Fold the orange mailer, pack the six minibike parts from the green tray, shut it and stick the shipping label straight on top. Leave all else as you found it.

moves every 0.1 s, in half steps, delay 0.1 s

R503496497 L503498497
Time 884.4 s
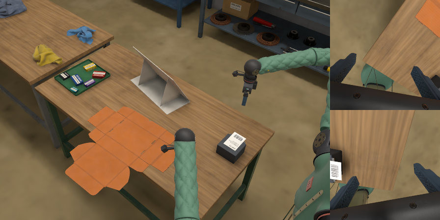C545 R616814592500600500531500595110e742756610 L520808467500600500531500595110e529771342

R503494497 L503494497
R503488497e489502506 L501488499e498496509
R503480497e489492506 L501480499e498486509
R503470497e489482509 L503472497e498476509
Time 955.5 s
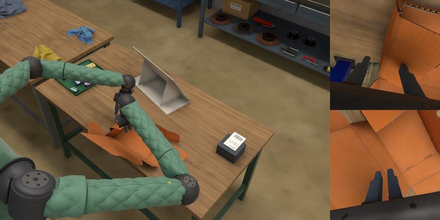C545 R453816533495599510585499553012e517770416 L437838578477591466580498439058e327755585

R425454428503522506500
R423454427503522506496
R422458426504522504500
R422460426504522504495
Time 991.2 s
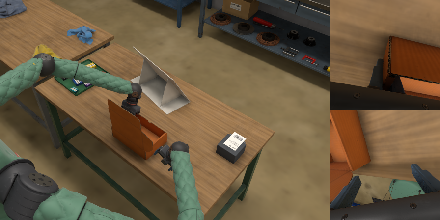C545 R496841500466587537567550445100e517774357 L447858586479595477575501434009e346747582

R454498521
R468498541499500501500
R498498550492500506500
R522496553485500508500
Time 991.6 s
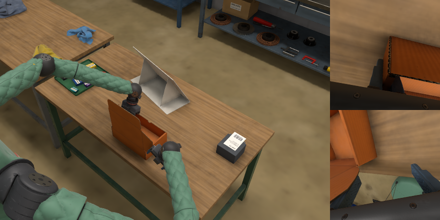C545 R489841504467586538568550446100e517776358 L447858587479595477575501434009e346747581

R521494557478500512500
R501490561472500515500 L494518497
R471488555472500513500
R445486545474500511500
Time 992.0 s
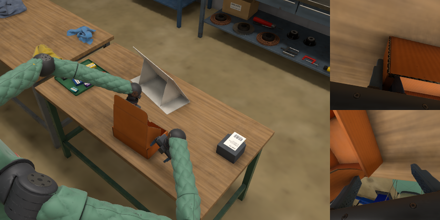C545 R492841515459588525564547439099e517780375 L447858587481595476576499435009e346747582

R429486522478500510500e493510570
R422488505481500509500e494508551
R426492489483500509500
R437494480485500508500
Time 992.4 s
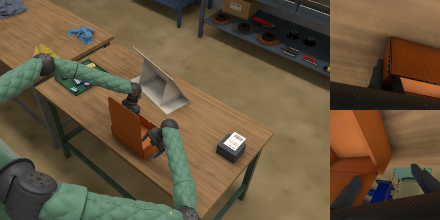C545 R478839520451587508561540431099e516781389 L447858587480595477574500433009e346747582

R460496482
hold
hold
hold
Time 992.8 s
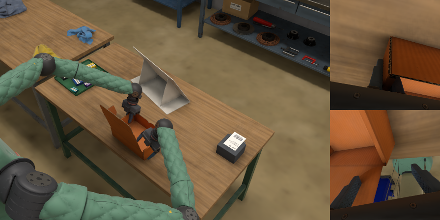C545 R472838518449586504559538429100e516782390 L447858587479595478574501433009e347747581

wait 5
R500498500500498500494
R516498515
R535498532500498500485
R553498549
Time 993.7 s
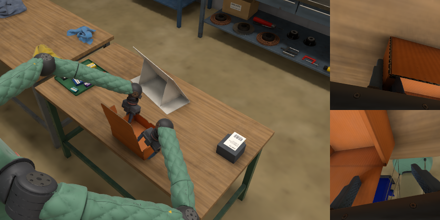C545 R472838518449586504559539429100e516783391 L447858587479595478574501433009e347747581

R562498557499500499495
R556498551
R542498541
R522498520
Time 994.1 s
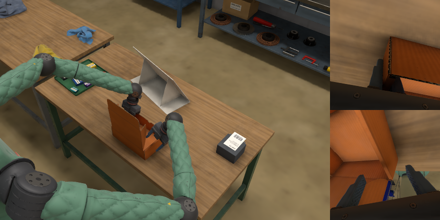C545 R485838529449586503559538429080e515782401 L447858587479595478575501433009e346747581

R507498507
Re498498514
hold
hold
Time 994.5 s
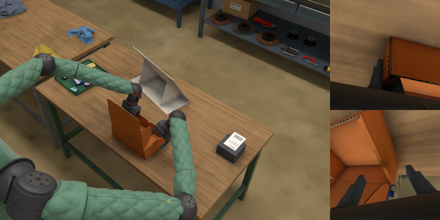C545 R488838532449586503560538429080e515782404 L447858587479595478575501434009e346747581

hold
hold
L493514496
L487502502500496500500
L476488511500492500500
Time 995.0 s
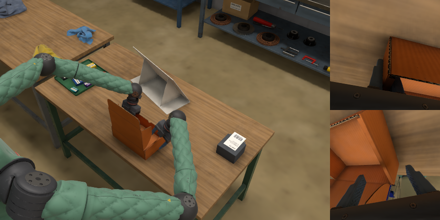C545 R488838532449586503560538429080e515781404 L447858587479595477575501434009e346747582

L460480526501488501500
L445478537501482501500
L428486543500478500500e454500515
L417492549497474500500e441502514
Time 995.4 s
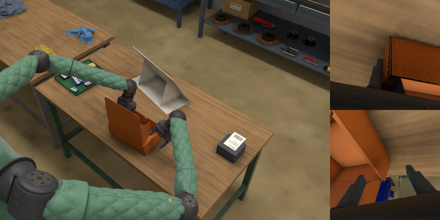C545 R488838532449586503560538429080e515781403 L438856593481595476581502442010e338745585

L416496553499472501500e441508511
L415498555500470500500e441510511
L413500554500470500500e440508510
L415498552500470500500e439508507
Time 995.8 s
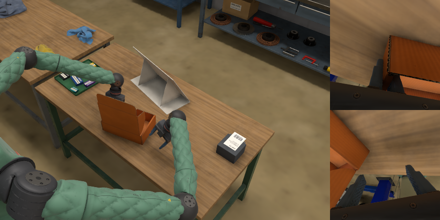C545 R488838532449586503560538429080e515781403 L421855604487595472592501460009e322742589

L417498549501470501500e442510504
L415498552501470501500e443508503
L416498551501470501500e448508501
L417498552501468501500e452508499
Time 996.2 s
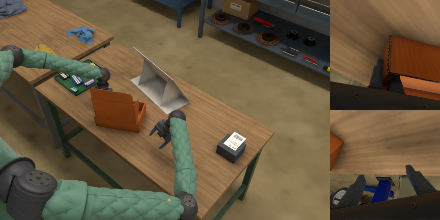C545 R488838532449586503560538429080e515781403 L406855614493595470598501478009e304742591

L419500550501466501500e453508498
L420500549500466500500e455510496
L439502537501474501500e477512498
L463506523501486501500
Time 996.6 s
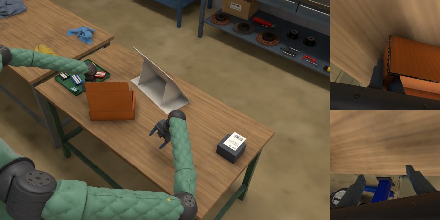C545 R488838532449586503560538429080e515781403 L387856626501595469600501505009e289741591

L478512512501492501500
L483516509
L490512505506498503500
L493514502504498504526
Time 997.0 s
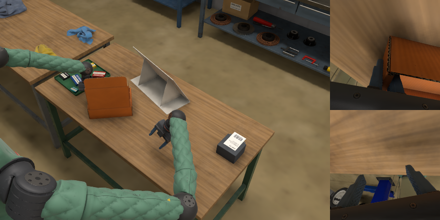C545 R488838532449586503560538429080e515781403 L383857629503595468599500511009e285742590

L496512499503500503500
hold
L496510499
hold
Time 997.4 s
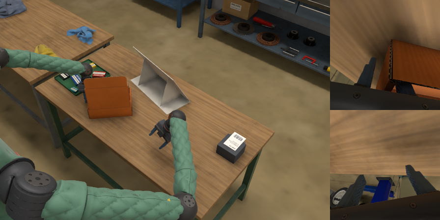C545 R488839532449586503560538429080e515781404 L382859630503595469599501511035e285743590

hold
L500488494
L500464500
L500436506
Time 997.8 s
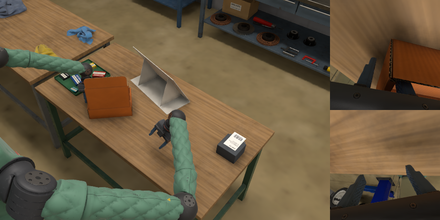C545 R488838532449586503560538429080e515781403 L382858629502595469599501511035e285742590

L499410510e502466504
L499398510e502458504
L500388508e502454504
L499392501
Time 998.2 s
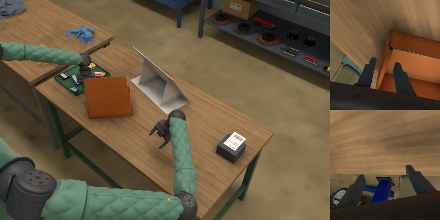C545 R488838532449586503560538429080e515781403 L382839632503595469599501511035e281734591

L500404500
L500428497
L500458497
L501482499
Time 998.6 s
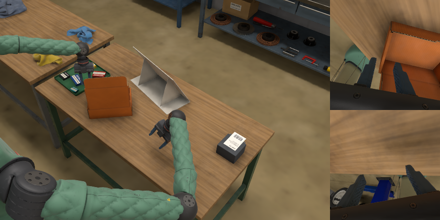C545 R488838532449586503560538429080e515781403 L382823632502595469599501511035e276726590

hold
hold
hold
hold
R501496496 L498494496
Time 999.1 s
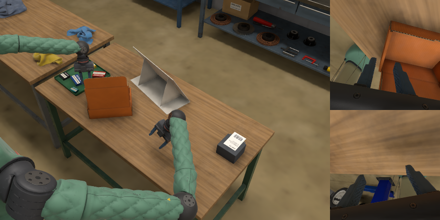C545 R488838532449586503560538429080e515781403 L382822633502595469599501511035e276725590

R503496494 L498494496
R503498494
hold
hold
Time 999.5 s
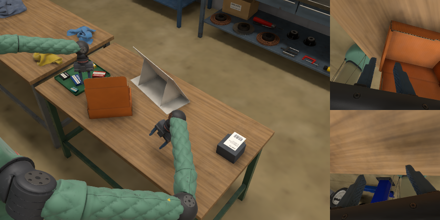C545 R488838532449586503560538429080e515781403 L382821632502595469599501511035e275725590

hold
hold
B502501500
B505503499
R501498499 B508505499
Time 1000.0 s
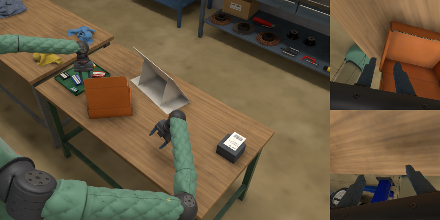C545 R488838532449586503560538429080e515781403 L382821633502595469599501511035e275725591

B511507498
B513508498
B516510497
B519512497
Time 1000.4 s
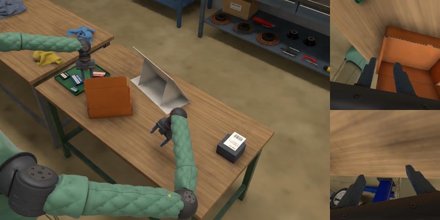C545 R490838537449586503559538429080e515781407 L384821639502595469599501511035e277725596

B521514497
B523514497
L498496496 B526516496
B527517496
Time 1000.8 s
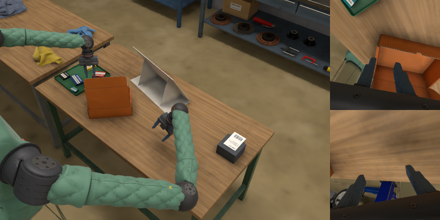C545 R492838545449586504559538428080e517781416 L387821647502595469600501510035e280725606

B527517496
B530518495
B530518495
B530519495
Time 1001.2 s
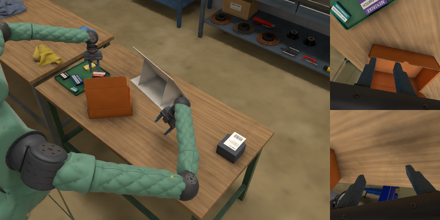C545 R496838558449586505558538427080e518781427 L392821662501595469600501508035e284725621

B530519495
B529518496
B529518496
B528517496
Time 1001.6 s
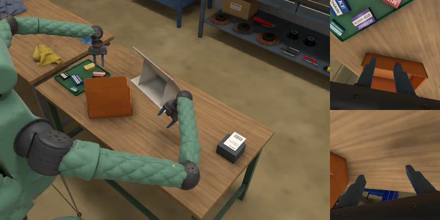C545 R499838571449586505557538427080e520781439 L397821676501595469600501507035e288725636

B527517496
B525516496
B523515496
B522514497
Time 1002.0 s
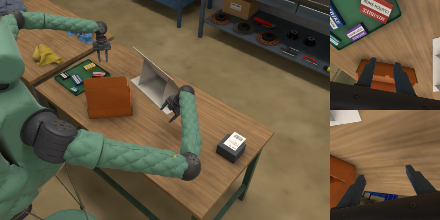C545 R503838581449586506556538426080e522781450 L401821687501595469600501506035e293725650

B519512497
B516510497
B514508498
B511507498
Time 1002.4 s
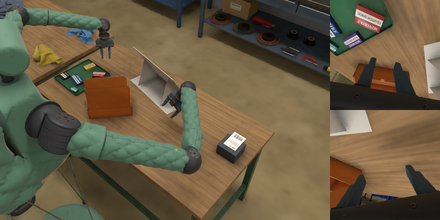C545 R505838589450586506555538426080e523781458 L405821696500595469600501505035e296725660

B508505498
B504503499
hold
hold
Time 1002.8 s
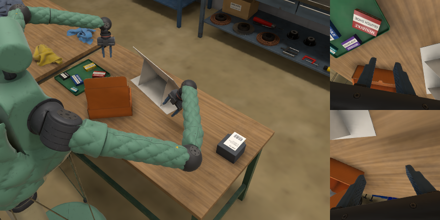C545 R506838592449586507555538425080e524781461 L407821700500595469600501504035e297725664

hold
hold
hold
hold
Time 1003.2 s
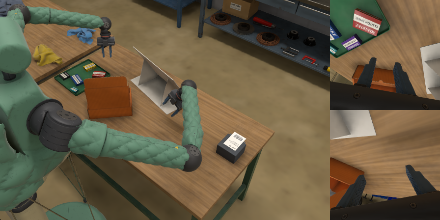C545 R506838592450586507555538425080e524781462 L406821699500595469600501504035e297725664

hold
hold
L494498495500498500505
L471508490503492500500
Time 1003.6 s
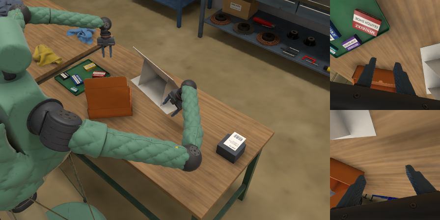C545 R506838592450586507555538425080e524781462 L406821699500595469600501504035e297725664

L443522483504484501513
L418532477504478501500
L405538476504474501508e426510484
L401540475506472500500e423508481
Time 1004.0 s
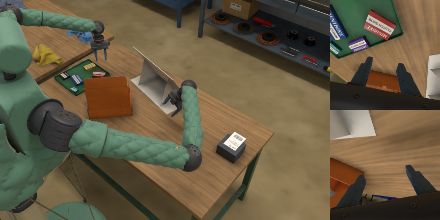C545 R506838592450586507555538425080e524781462 L396826697502596471599502515048e286726663

L403540476506472500508e427508479
L403542473504474501500
L404538475504474501508
L400542473506472503500
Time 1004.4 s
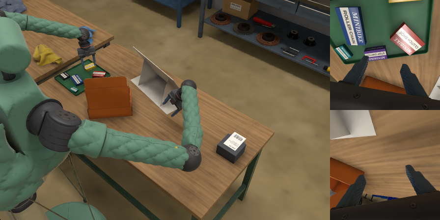C545 R506838592450586507555538425080e524781462 L373836691508597477593501536072e266727657

L405538476506472503505
L416534480504476501500
R500498497 L434526483503482500500
L460514488
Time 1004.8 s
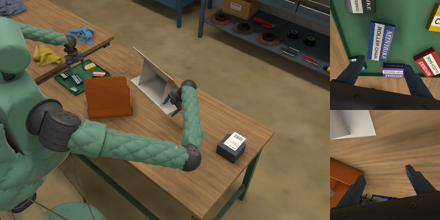C545 R506838592450586507555538425080e524781462 L354845687511598482585500553077e249729649

hold
L500498497501500501500
hold
hold
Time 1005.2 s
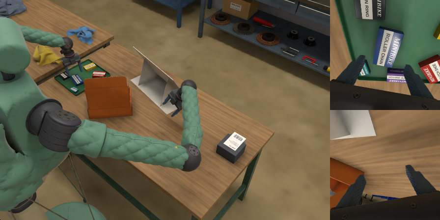C545 R506838592449586507555538425080e524781462 L351846687511598483583500555077e245729647

L499514499500500500496e529504516
L500536500500498500495e536510520
L500554500e542516522
L500560500
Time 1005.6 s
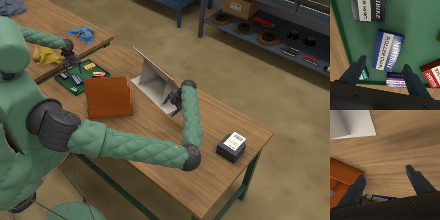C545 R506838592450586507555538425080e524781462 L351852687512598483583500556072e247729648

L501546501500500500500
L500530497
L498514496
hold
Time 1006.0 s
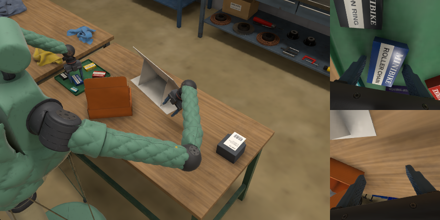C545 R506838592450586506555538425080e524781462 L351861687511598482583501556072e251733650

hold
L501496499500500500473
L501496499
hold
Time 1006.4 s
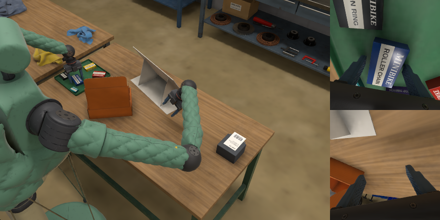C545 R506838592450586507555538425080e524781462 L351862687511598483583500556070e252733650

hold
hold
hold
L500468497
L503438494
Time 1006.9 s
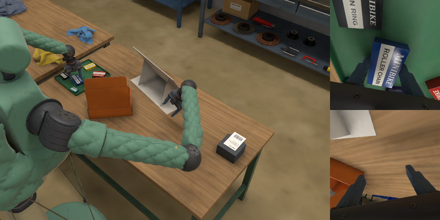C545 R506838592450586507555538425080e524781462 L351862687511598482583500556055e252733650

L521418486501504499500
L540418471500508500500
L562430459500512500500e538482521
L578444450500514500500e555488529
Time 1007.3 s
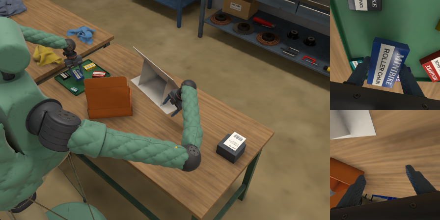C545 R506838592450586507555538425080e524781461 L356846684511598483585500553055e248730649

L585458448500516500500e564496531
L589466444500516500500e572498533
L588474442500518500500
L586478441499518499500
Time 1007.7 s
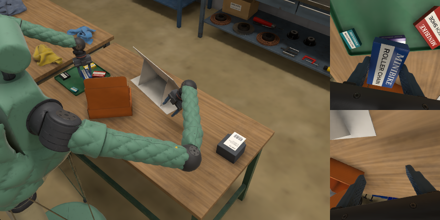C545 R506838592449586507555538425080e524781462 L372840674509598482590500544055e258727654

L589480441499518499500
L589484441500518500500e601502532
L591486439500518500500e600502529
L589486444500516500500e599504525
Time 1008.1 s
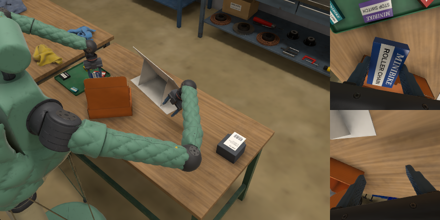C545 R506838592450586507555538425080e524781462 L393836661506598480595500530055e273727659

L589488441500516500500e602508522
L591486442500518500500e604506519
L586488441500518500500e605508515
L588490437499518499500e609512511
